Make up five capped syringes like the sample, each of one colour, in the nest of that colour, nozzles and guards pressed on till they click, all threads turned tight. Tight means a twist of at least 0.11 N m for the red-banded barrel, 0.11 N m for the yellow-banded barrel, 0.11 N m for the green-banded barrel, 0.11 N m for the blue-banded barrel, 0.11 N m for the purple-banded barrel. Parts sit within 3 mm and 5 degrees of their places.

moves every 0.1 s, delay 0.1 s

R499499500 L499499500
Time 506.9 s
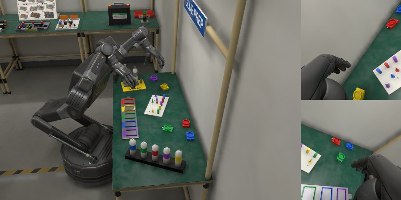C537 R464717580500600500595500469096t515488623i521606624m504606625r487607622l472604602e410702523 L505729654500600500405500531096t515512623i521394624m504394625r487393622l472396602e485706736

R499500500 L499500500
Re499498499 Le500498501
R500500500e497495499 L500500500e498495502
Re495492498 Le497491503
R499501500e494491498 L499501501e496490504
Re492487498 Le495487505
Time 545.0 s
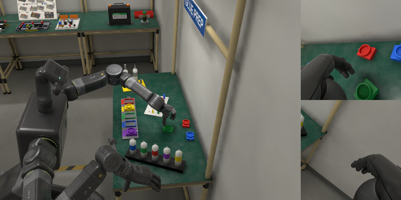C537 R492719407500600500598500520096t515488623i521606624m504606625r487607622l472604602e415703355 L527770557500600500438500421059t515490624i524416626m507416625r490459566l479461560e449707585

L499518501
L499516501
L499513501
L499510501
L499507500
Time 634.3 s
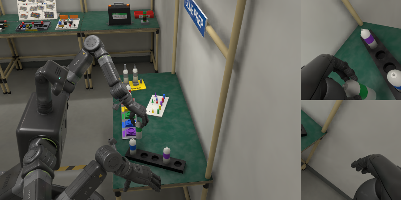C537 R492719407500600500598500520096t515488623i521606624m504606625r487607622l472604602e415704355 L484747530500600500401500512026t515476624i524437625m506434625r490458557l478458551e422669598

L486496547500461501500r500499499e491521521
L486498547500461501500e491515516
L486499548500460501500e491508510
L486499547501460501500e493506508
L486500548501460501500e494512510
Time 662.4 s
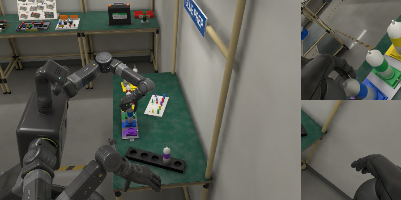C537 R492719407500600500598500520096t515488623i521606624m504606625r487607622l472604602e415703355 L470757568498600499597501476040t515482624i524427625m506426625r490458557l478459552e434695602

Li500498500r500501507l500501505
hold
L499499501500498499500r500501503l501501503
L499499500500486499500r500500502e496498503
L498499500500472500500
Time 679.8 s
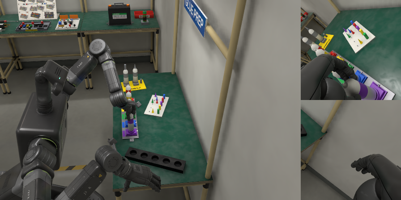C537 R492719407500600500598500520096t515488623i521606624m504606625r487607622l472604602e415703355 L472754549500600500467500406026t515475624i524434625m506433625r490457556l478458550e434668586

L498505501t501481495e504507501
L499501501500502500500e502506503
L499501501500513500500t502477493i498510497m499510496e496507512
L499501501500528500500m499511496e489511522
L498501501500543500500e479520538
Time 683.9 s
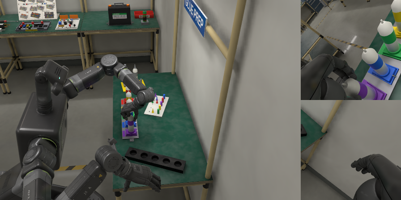C537 R492719407500600500598500520096t515488623i521606624m504606625r487607622l472604602e415703355 L472757549500600500592500460030t515477624i524432625m506431625r490457556l478458550e444693589

Lt500504500i500495500m500495500
Lt500507500i500492500m500493500r500502503l500501501
Lt500505500r500502507l501502505
Lr500501505l501503505
Lr500500502l501501506
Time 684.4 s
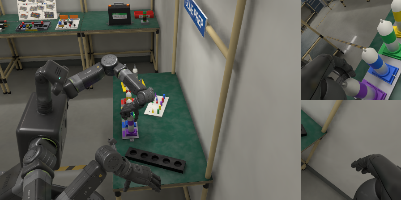C537 R492719407500600500598500520096t515488623i521606624m504606625r487607622l472604602e415703355 L472757549500600500591500460044t515483624i524424625m506424625r490459561l479460555e444693589

Lr500500502
Ll500500503
L499499501500489500500r500500502
L499499501500475500500r500500502l500500501
L499500501500460500500r500500502e491503513
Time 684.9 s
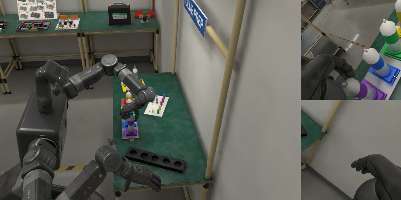C537 R492719407500600500598500520096t515488623i521606624m504606625r487607622l472604602e415703355 L472757549500600500596500474045t515483624i524423625m506423625r490459564l479461559e443693591

L499500501500450500500
L499499501499445500500r500501501e481503524
L499499501499443500500
L498499501500444499500e469502531
L498499501500443500500
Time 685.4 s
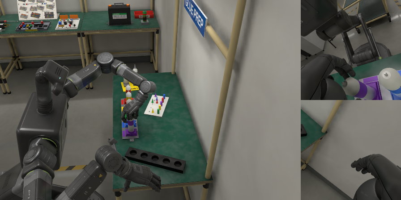C537 R492719407500600500598500520096t515488623i521606624m504606625r487607622l472604602e415704355 L472757549500600500585500553045t515483624i524423625m506423625r490460566l479461559e436695600

L498499501500444500500e460499531
L498499501499443500500
L499499500500443499500e454498526
L499499500500444499500
L499499500500448499500e462492515
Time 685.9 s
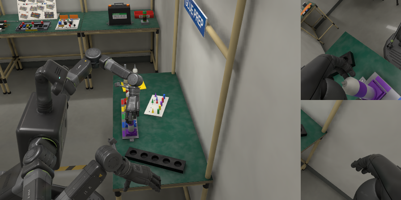C537 R492719407500600500598500520096t515488623i521606624m504606625r487607622l472604602e415703355 L472757549500600501494499600045t515483624i524423625m506423625r490460566l479461559e412694616

L498499500499452499500
L499498499499456499500
L499498499499460500500
L499499499500463500500e491493501
L499499500500464500500e496503502
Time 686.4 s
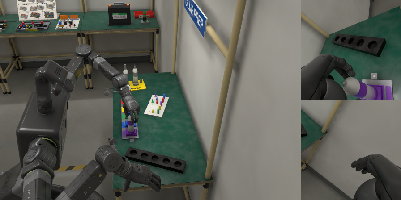C537 R492719407500600500598500520096t515488623i521606624m504606625r487607622l472604602e415704355 L472757549500600500428500570045t515483624i524423625m506423625r490460566l479461559e401690619

L499500500500462500500e503512502
L500499501500459500500
L501499500500458500500
L501498500500454500500
L501499499500449500500
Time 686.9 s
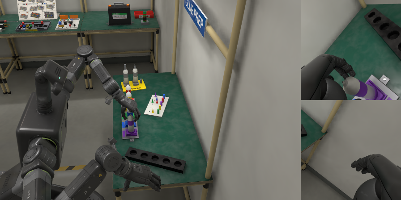C537 R492719407500600500598500520096t515488623i521606624m504606625r487607622l472604602e415703355 L472757549500600501401500516045t515483624i524423625m506423625r490460566l479461559e404692619

L501499499500446499500
L500499500500444499500e553479459
L500499500500443500500
L500499501500443501500
L499500500500450501500e536494462
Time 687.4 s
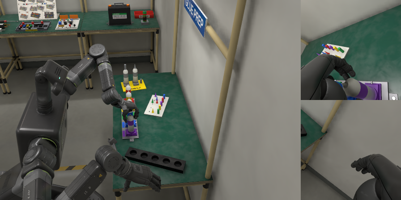C537 R492719407500600500598500520096t515488623i521606624m504606625r487607622l472604602e415703355 L472757549500600500435500424045t515483624i524423625m506423625r490460566l479461559e430683600

L498500501501460501500
L498499501501476500500
hold
hold
hold
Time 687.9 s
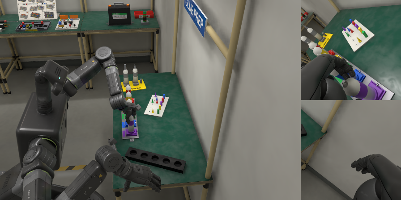C537 R492719407500600500598500520096t515488623i521606624m504606625r487607622l472604602e415703355 L472757549500600501468501405045t515483624i524423625m506423625r490460566l479461559e437682593

hold
Lt500494500i500505500m500506500
Lt500489500i500511500m500510500
Lt501487498i499506499m500506498r500500499
Lt500501500i500501500m500502500r500500501
Lt501493499i499504500m500505499r500499500
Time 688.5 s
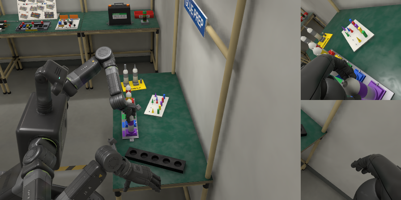C537 R492719407500600500598500520096t515488623i521606624m504606625r487607622l472604602e415703355 L472757549500600501467501405030t515475624i524430625m506430625r490460565l479461559e437682593

Lt503472491i498516496m499516495r500499498l500500498
Lt506454478i497524491m499523489r500500497
Lm499522489r500500497l501500497
L499499501500507500500t505457479i498523492m500522490r500500497
L499500501500520500500t504459481i498522493m500521491r500500497l501499498
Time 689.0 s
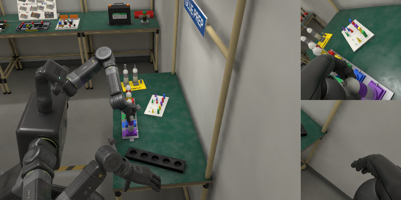C537 R492719407500600500598500520096t515488623i521606624m504606625r487607622l472604602e415703355 L472757549500600501467501406025t516473624i523433625m505433625r490460563l479461556e437682593

L499501501499535500500t503464484i498519494m500519492r500500497l500499498
L499501501499546500500t502471489i497515495m499515494r500500497l500500498e470505531
L499501501500552500500t501478493i498512497m500512496l500500498
L499501501500555500500t500484496i498508498m501508498r500499497l500499498e454514540
L499501501500555500500t499488497i499506498m501506498l500499498
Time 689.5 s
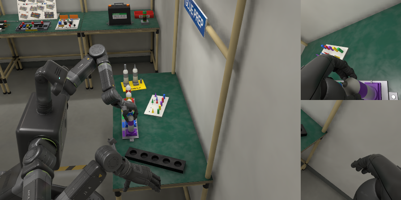C537 R492719407500600500598500520096t515488623i521606624m504606625r487607622l472604602e415704355 L472757549500600501415500448026t516474624i524433625m505433625r490460559l479460553e426684604

L499501501500554500500t499491498i499504499m500505499l500499498
L499501501500552500500t499491498r499499499l500499499e455520527
L499501501499547500500t500485497i499507499m500507498r499498500
L499501501499542500500t501475492i498512497m500512496l500500501
L499501501499541500500t502467487i498516495m500516493
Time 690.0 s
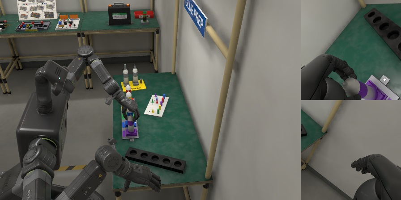C537 R492719407500600500598500520096t515488623i521606624m504606625r487607622l472604602e415704355 L472757549500600501405499531027t515475624i524433625m506433625r490458557l478458551e405693619

L499501501499540500500t502469488m500515494l501500500e493513505
L499501501499540500500t502471490r500500499l500500499e501517503
Re501499500 L499501501499541500500t501473491i498514496e508523501
L499501501500542500500t501477493i498512497m499512496e517523497
L499501501500546501500t500482495i498510498m499510497
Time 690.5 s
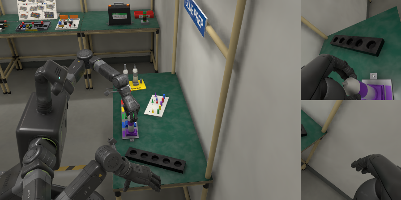C537 R492719407500600500598500520096t515488623i521606624m504606625r487607622l472604602e415703355 L472757549501600501446500584026t515474624i524433625m507433625r490457556l478458551e402700621

L499501500500550501500t500486496i498508498m500508498
L499501500499554501500t500489497i499507498m500507498
L499501500499555501500t499490498i499506499m500506499e544502478
L499501501500555501500t500486496i499507498m500508497
L499501501500556500500t501478494i498511497m500511496
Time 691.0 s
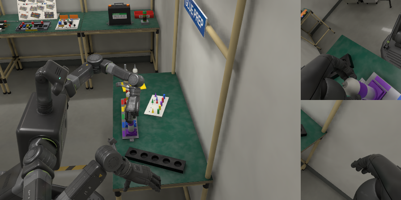C537 R492719407500600500598500520096t515488623i521606624m504606625r487607622l472604602e415703355 L472757549501600500539500592027t515475624i524433626m506433626r490457556l478458551e421705613

L499502500500556500500t501476493i498512497m500512496e542497469
L499501500501556501500t501473491i498513496m500513495e539492467
L499501501501556501500
L499501501501555501500t501474491e528492470
L499501500501555500500t502475492e523477469
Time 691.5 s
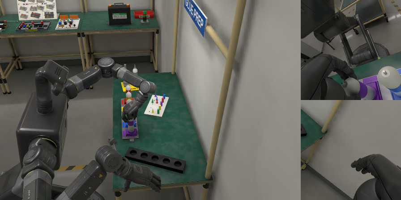C537 R492719407500600500598500520096t515488623i521606624m504606625r487607622l472604602e415704355 L472757549500600499597500522026t515474624i523433625m506433625r490457556l478458551e439703599

L499501500501556500500e518466469
L499501501501549500500t501477493i499512497m500512496e513474475
L500501501501535501500t499478493i499511497m500510497
L500501502500521501500t496479493m500509497
L500501502500510500500t495480494i499511497m500508497
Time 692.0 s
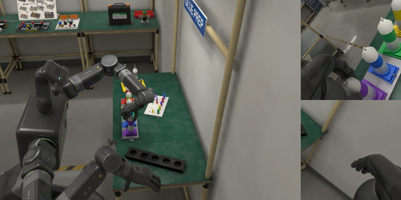C537 R492719407500600500598500520096t515488623i521606624m504606625r487607622l472604602e415703355 L472757548499600499589501454026t519474624i524433625m506434625r490457556l478458551e444693589

hold
Lt494479494m500509497
hold
Lt495483495i499509497m500507497
L500500501t498493498i500504499m500503499
L499499501t500501500i500499500m500499500
Li500499500
L499499501t500502500i500498500m500498500
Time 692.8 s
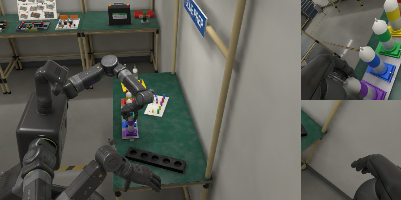C537 R492719407500600500598500520096t515488623i521606624m504606625r487607622l472604602e415703355 L472757549500600500588500452028t519476624i524431625m506433625r490457556l478458551e444693589

Lt500502500i500498500m500498500
L499498501t499505500i500495500m500494500r500500501l500500501
L499491501t498508500i500491500m501488500r500501502l501501504e499492498
L499482500t497507500m501490500r500502506l500501503e497482496
L499476500500494500500t497504500m501495500r500501504l501502505e495477497
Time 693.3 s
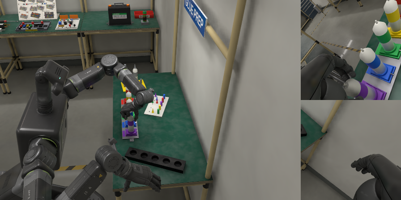C537 R492719407500600500598500520096t515488623i521606624m504606625r487607622l472604602e415704355 L472754549500600500588500452046t518483624i524422625m506422625r490459559l478459554e443690589

L499475500500486500500l500500503e494483499
L499479501500476500500m500501500r500500502l500500502e493489503
L499485502500468500500t499500500l500500502e491495509
L499489502500463500500r500500502e491498511
L499488501500462500500r500500502e489498513
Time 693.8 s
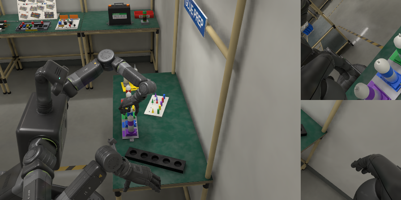C537 R492719407500600500598500520096t515488623i521606624m504606625r487607622l472604602e415703355 L472745549500600500600500492049t515485624i524421625m507421625r490459563l478460558e440684591

L499488501500462500500r500500502l501500501e487501516
L499489501499462500500r500500502
L499488501499463500500
L499488501500463500500r500501501l500501501
L499488501500463500500e477498520
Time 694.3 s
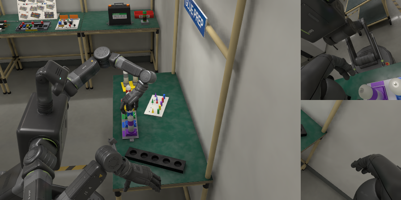C537 R492719407500600500598500520096t515488623i521606624m504606625r487607622l472604602e415704355 L472740549500600500587500549049t515485624i524421625m507422625r490459565l479460559e434685598

L499489501500462500500e476501521
L498489501500462500500e473507524
L499489501500462500500
L499488501500463500500
L499488501500465499500
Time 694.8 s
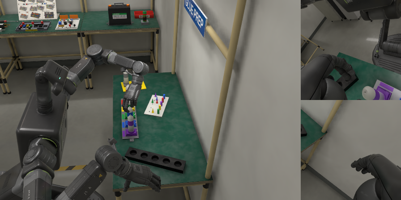C537 R492719407500600500598500520096t515488623i521606624m504606625r487607622l472604602e415704355 L472734549500600500535500594049t515485624i524421625m507422625r490460566l478461560e419686610

L498490500500468500500
L499492500500474500500e480497509
L499494500500480500500e484496506
L499495501500485500500e487497505
L499497500500492500500
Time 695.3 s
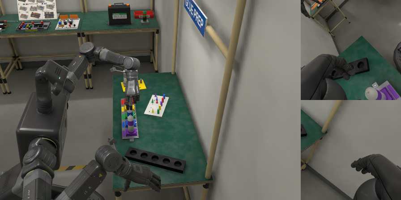C537 R492719407500600500598500520096t515488623i521606624m504606625r487607622l472604602e415704355 L472731549500600500495500600049t515485624i524421625m507422625r490460566l478461560e410685614

hold
hold
hold
hold
B500503500
B502514500
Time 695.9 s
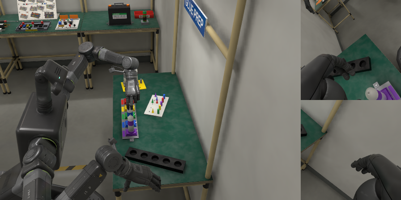C537 R492719407500600500598500520096t515488623i521606624m504606625r487607622l472604602e415703355 L472731549500600500490500600049t515485624i524421625m507422625r490460566l478461560e409685615

B504529500
L499500505499499500500 B506543500
B506553500
B507558500
B507556499
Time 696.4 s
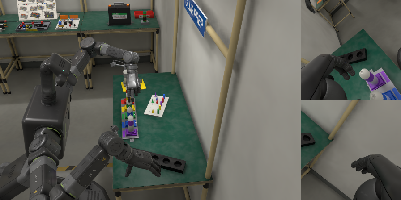C537 R493719430500600500598500520096t515488623i521606624m504606625r487607622l472604602e416703377 L472731572499600500489500599048t515485624i524421625m507422625r490460566l478461560e408686638

B506547500
B504534500
B502518500
hold
hold
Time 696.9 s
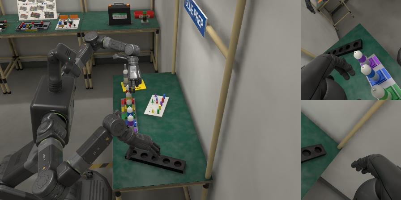C537 R493719446500600499598500520096t515488623i521606624m504606625r487607622l472604602e415704392 L473731587499600500489500599048t515485624i524421625m507422625r490460566l478461560e409685653

hold
hold
hold
hold
L499499501
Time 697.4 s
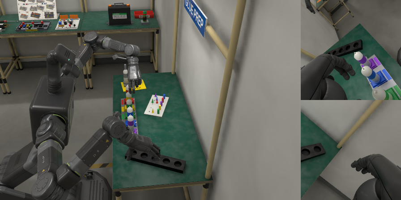C537 R493719445500600500598500520096t515488623i521606624m504606625r487607622l472604602e415703392 L473731586500600500489500599048t515485624i524421625m507422625r490460566l478461560e409685652

hold
hold
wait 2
Lt500501500i499499500m500501500
Lt500507501i498491501m499512495
Lt500517501i495482501m498529477
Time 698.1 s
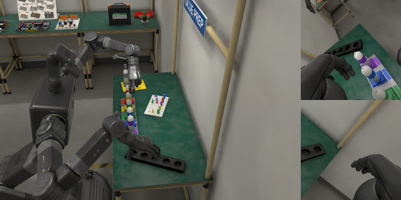C537 R493719445500600500598500520096t515488623i521606624m504606625r487607622l472604602e415703392 L473731586500600500489500599050t515487625i523418626m506425624r490460566l478461560e409685653

Lt500523499i494478499m499532458
Lt500520498i493483497m502520462
Lm501506475
Lm500502491
Lm500500495
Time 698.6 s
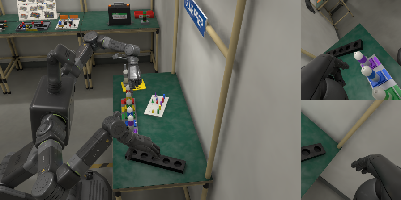C537 R493719445500600500598500520096t515488623i521606624m504606625r487607622l472604602e415703392 L473731586500600500489500599071t515512623i515395624m506457577r490460566l478461560e409685653

Lt500497501i500501500
L503499507500496500500t500490501i500506501
L510500518500490500500t500485501i500511501
L520502532500482500500t500487499i500510500
L527505544500475500500t500490494i500507498
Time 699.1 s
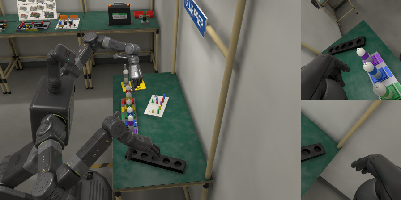C537 R493719445500600500598500520096t515488623i521606624m504606625r487607622l472604602e415703392 L477731593499600500477500597051t515498624i515408626m506457575r490460566l478461560e407687654

L531509551500470499500t500490488i500508490e488508507
L534513555500467499500t501490484i501511482e490511507
L535518555500466499500t501491488i501510485
L534524554501466500500t501489493i501510491
L533531551501466500500t501490498i501511498
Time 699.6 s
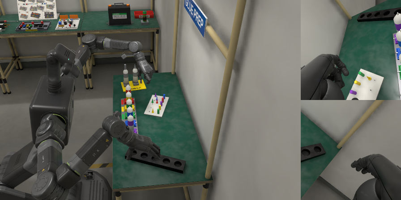C537 R493719445500600500598500520096t515488623i521606624m504606625r487607622l472604602e415703392 L492737616500600499434500575029t516483608i516422609m506457575r490460566l478461560e404691656

L531537549501466499500t501490499i501511499e504514502
L528543544501466499500t500498499i500502499m500500499l501500499e507518502
L524549538501467499500t501489496i502510495m500500497r500499498l501499498e509517501
Re500500499 L519549528501469499500t500503500i500502500m501500500r500500501l501500500e510516499
L512548518501473499500t500500501m500500501r500500501l500500501e509516499
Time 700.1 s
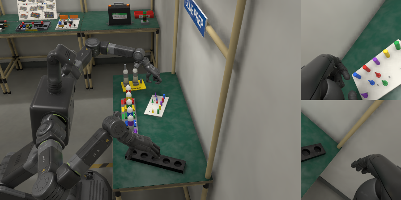C537 R493719445500600500598500520096t515488623i521606624m504606625r487607622l472604602e416704392 L507761640499600500402499521008t517470605i518437605m506457573r490460565l479461559e408699657

L507539510500479499500t500501501i500501501m500500501r500500501l500500501e507515499
L503531504500484499500t501486495i502513494m500500498r500500498l500499498e506512499
L502517501500490499500t500499500i500500501m500500501r500500499l501500500e506505498
L500508500m500500501r500500501l500500501
L500501500501499499500r500500501
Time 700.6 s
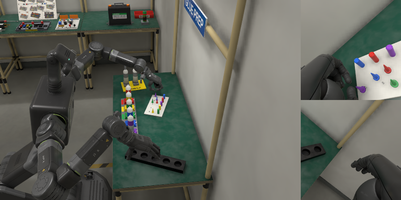C537 R493719445500600500598500520096t515488623i521606624m504606625r487607622l472604602e415703392 L509774643500600499400500497006t517468605i518438607m506457574r490460565l479461559e411704656

hold
L499499499
hold
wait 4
L499505499
L500511498500500501500
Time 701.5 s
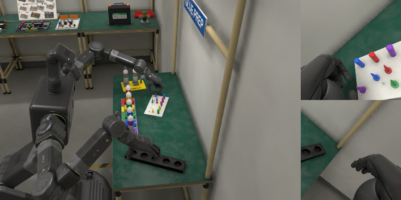C537 R493719445500600500598500520096t515488623i521606624m504606625r487607622l472604602e415703392 L509775643501600500400501497010t517471606i518435608m506457574r490460566l479461560e411704656

L500516498
L500516499
L499515500
L499512500
L499509500
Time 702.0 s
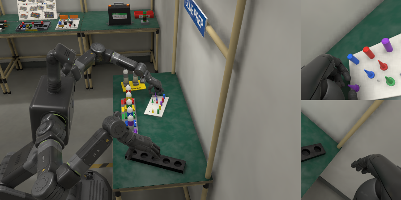C537 R493719445500600500598500520096t515488623i521606624m504606625r487607622l472604602e415703392 L509782642499600500400499497010t517471606i518435608m506457574r490460566l479461560e413707655

L499507500
hold
hold
hold
Lt500498500i500503500
Lt500495500i500505500
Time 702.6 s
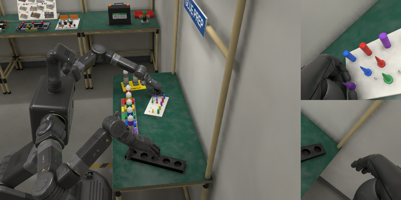C537 R493719445500600500598500520096t515488623i521606624m504606625r487607622l472604602e415703392 L509785642500600500400500497009t517471606i518436608m506457574r490460566l479461560e414707655

hold
Li501505500
Lt500498500i501505500
Li501505500
Lt500501500i500501499
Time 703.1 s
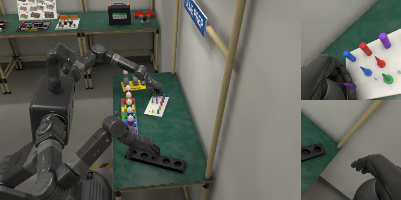C537 R493719445500600500598500520096t515488623i521606624m504606625r487607622l472604602e415703392 L509785642500600500400500497001t517466606i519443609m506457574r490460566l479461560e414707655

Lt500500499i500502498m500500499l500500499
Lt501497498i501504497m500500497r500500497l500500497
Lt501495498i501506498l501500497
L500497500t500496499i500504499m500500497r500500497
L499489499t500498499m500500497r500500497l501499498
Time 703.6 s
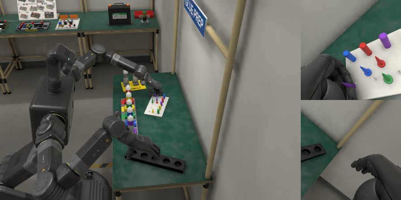C537 R493719445500600500598500520096t515488623i521606624m504606625r487607622l472604602e415703392 L509785642499600500400499497000t518465605i519445607m506457571r490460563l479461557e414707655

L499478498t500497499m500500497l500500498
L496464492t500499500i500502499m500500497r500500497l500500498
L493456485m500499498r500499498l500499498e490483503
L488452471l500499499
L483454461
